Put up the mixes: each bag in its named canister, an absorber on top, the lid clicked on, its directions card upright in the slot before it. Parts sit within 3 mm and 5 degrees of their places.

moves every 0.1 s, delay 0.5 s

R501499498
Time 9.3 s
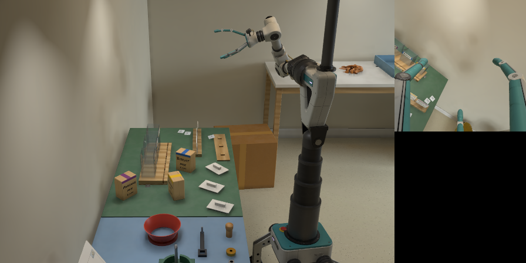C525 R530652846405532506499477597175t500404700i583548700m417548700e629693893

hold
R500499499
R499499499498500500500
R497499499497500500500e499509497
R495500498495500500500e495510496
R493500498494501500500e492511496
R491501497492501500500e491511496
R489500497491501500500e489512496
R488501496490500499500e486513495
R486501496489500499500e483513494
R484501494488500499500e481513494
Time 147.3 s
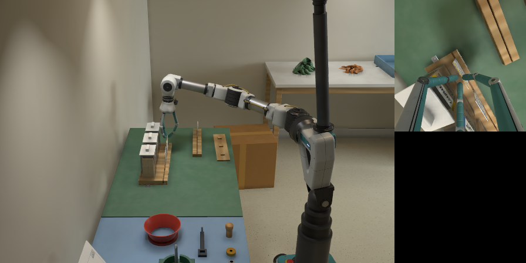C525 R456760799493600499550502414013t500487699i511506700m489506700e549704801

R529482533t500489500m490506500
R536484542500500498500
R540486548500500498500
R542489550500500498500
R543491551500500498500
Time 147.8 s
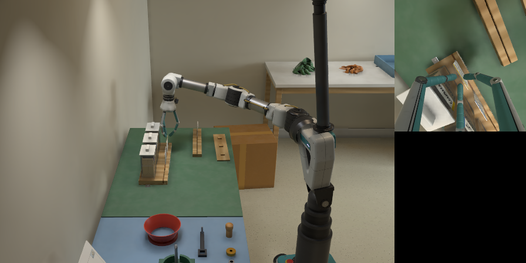C525 R458758802494600499550502414029t500479699i518510700m482510700e551704802

R543493552501500498500
R543495552
R543498552501500498500
R543500551500501498500
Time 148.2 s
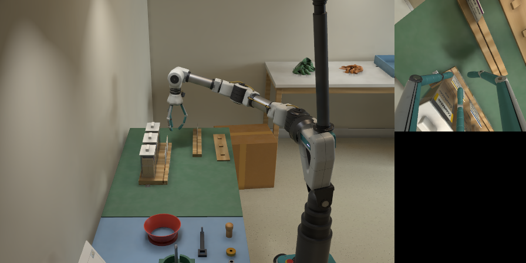C525 R470753818496600499550501414042t500472699i523513700m476514700e559703810

R542504549500501498500
R539508546500500498500
R531512536501500498500
R522514525
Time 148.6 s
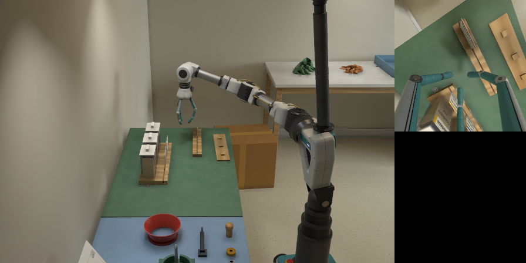C525 R482752833497600499550501414042t500472699i523513700m476514700e569703816

R513511513
R507506506
hold
hold
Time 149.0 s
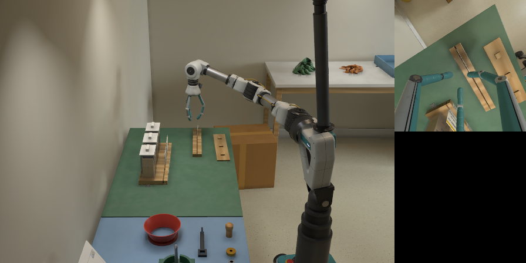C525 R494754848499600499550500413042t500472699i523513700m476514700e577704820

hold
R502506498
R502514498
R502520498
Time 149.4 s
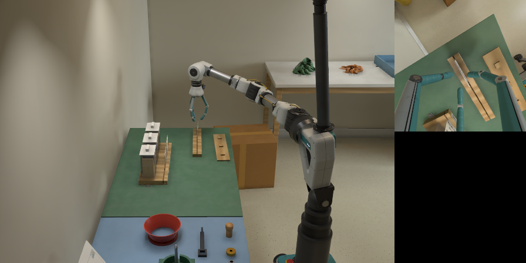C525 R497758852500600500550500413042t500472699i523513700m476514700e579705821

R501521498500501500500
R501518498
R501515498
R501509498
hold
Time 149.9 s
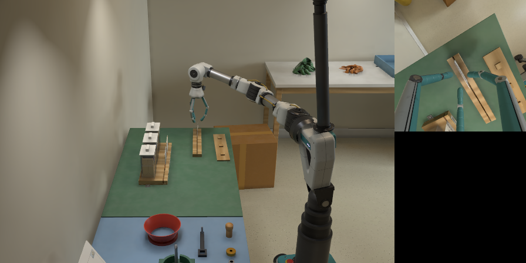C525 R497761852500600500550500413042t500472699i523513700m476514700e580706822

hold
hold
hold
Rt500505500i495497500m505497500
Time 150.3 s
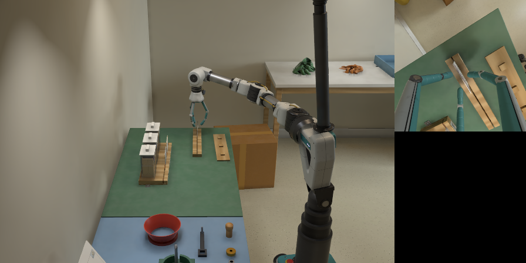C525 R497767852500600500549500413042t500472699i523513700m476514700e581708822

hold
Rt500505500i495497500m505497500
Rt500505500i495497500m505497500
Ri495497500m505497500
Rt500504500i495497500m505497500
Rt500504500i495497500m505497500
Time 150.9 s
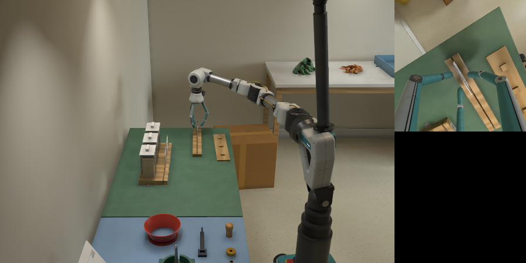C525 R497767852500600500549500413036t500475699i521512700m479512700e581708822

Rt500504500i495497500m505497500
Rt500504500i495497500m505497500
Rt500504500i495497500m505497500
Rt500504500i495497500m505497500
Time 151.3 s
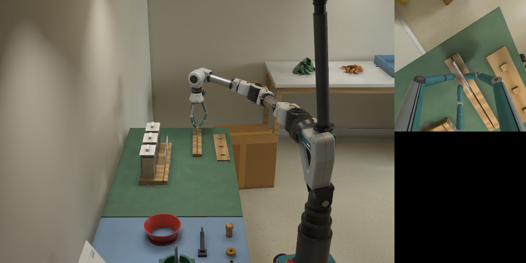C525 R497767852500600500549500413021t500482699i514508700m486508700e581708822

Rt500504500i495497499m505497499
Rt500504500i499500499m501500499
Rt500505500
Rt500505500
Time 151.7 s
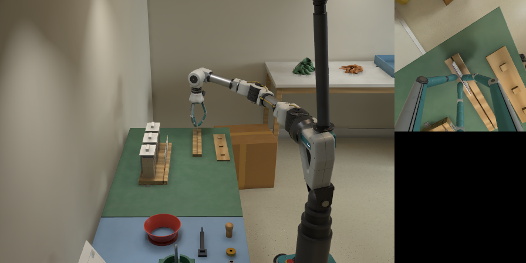C525 R497767852500600500549500413009t500487699i508505700m491505700e581708822

Rt500501499i496497498m503499499
Rt500503498i490493496m508496497
Rt500508496i485491494m513493495
R502494499t500510496i484491493m514494494
